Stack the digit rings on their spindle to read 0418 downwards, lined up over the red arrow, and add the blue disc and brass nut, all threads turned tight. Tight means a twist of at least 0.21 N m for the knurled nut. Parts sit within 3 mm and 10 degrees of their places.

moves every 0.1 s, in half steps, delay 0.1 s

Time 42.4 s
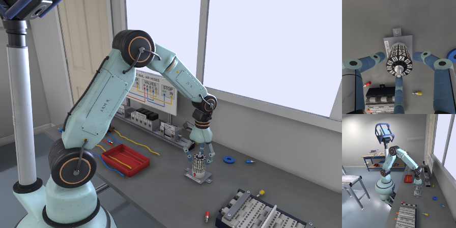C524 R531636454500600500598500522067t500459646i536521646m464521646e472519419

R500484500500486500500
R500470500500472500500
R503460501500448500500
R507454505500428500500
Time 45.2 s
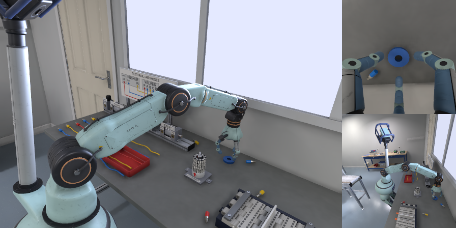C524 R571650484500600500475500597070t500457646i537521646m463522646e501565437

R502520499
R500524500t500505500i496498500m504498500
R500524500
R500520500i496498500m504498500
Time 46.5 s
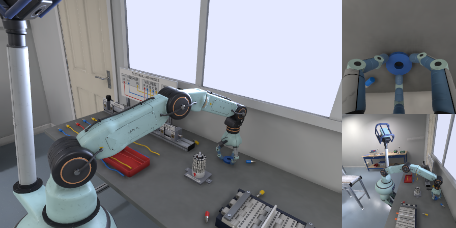C524 R572657484500600500475500597050t500467646i528516646m471517646e502568438

R500478500i480489492
R500454500
R500422500
R496394497
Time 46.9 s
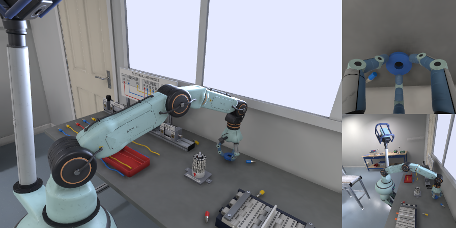C524 R572650484500600500475500597049t500468646i527516646m471517646e502566437

R482382486
R462382472
R433410453
R409440435499500503500
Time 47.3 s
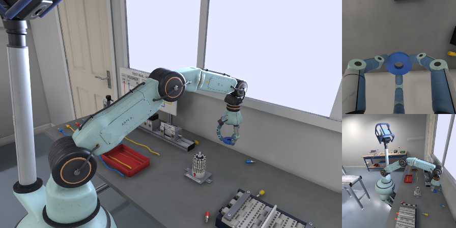C524 R566626480501600501475500597049t500468646i527516646m471517646e496550434

R395472426
R392492424
R394500425
R404502431
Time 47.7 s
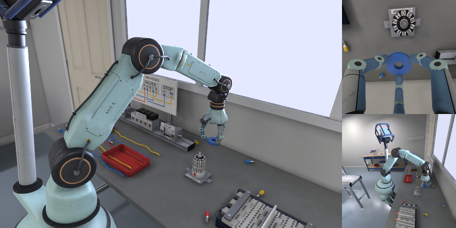C524 R544620463500600501475500597049t500468646i527516646m471517646e478525423

R432512451
R463522474
R484518490
hold
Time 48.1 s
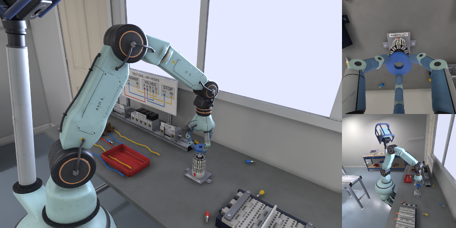C524 R532623454500600500475500597049t500468646i527516646m471517646e467516416

hold
hold
R502510499
R502520499
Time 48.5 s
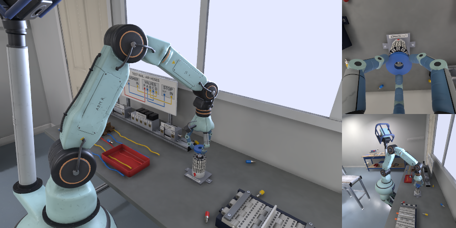C524 R531623454500600500475500597049t500468646i527516646m471517646e467516416

R500526500
R498528501
R499526498
R499522498
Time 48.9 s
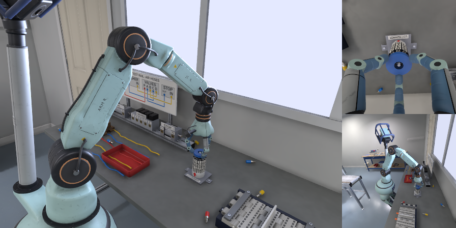C524 R531629454500600500475500597049t500468646i527516646m471517646e469517417

R500516500
R501510502t500512497i486491495m515491495
Rt500504499i495497499m505497499
R500500500t500499500i501501500m499501500
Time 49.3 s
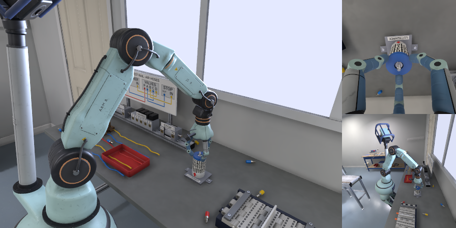C524 R531632454500600500475500597049t500468646i528516646m471517646e470518418

Rt500497500i502502500m497502500
Rt500495500i504503500m496502500
Rt500491500i508505500m492504500
Rm494503500
Rt500496500
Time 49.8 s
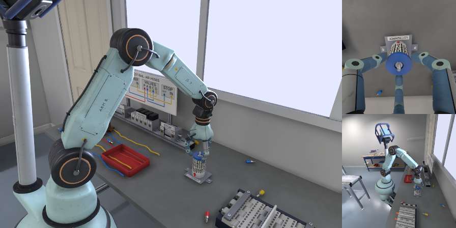C524 R531632454500600500475500597061t500461646i533519646m466519646e470518418

R500496500
R498482501500498500500
R491464504500494500500t500505500i495497500m505497500
R465450515500490500500t500511500i490494500m510494500
